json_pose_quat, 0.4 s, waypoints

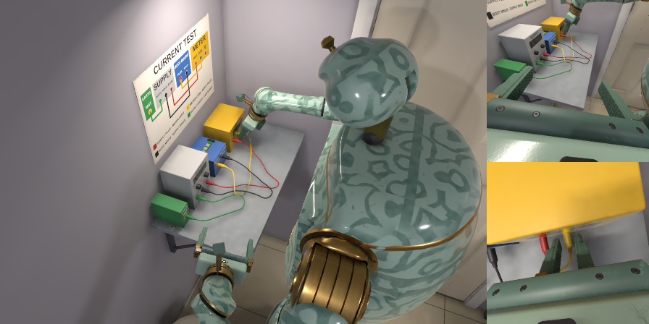R 474 -465 51, 44 -1 -90, -1 -100 1, 23. L 296 69 190, 27 -91 -32, -95 -21 -21, 110. Base. Camera 67 514 993, 26 -64 -72, -93 -38 0
{"right": {"position": [0.474, -0.465, 0.051], "rotation": [0.004, 0.974, -0.003, 0.228], "gripper": 0.023}, "left": {"position": [0.296, 0.069, 0.190], "rotation": [0.293, 0.591, -0.555, 0.506], "gripper": 0.110}, "base": [0.000, 0.000, 0.000]}

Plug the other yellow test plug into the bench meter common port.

{"right": {"position": [0.465, -0.460, 0.067], "rotation": [0.003, 0.973, -0.003, 0.230]}}
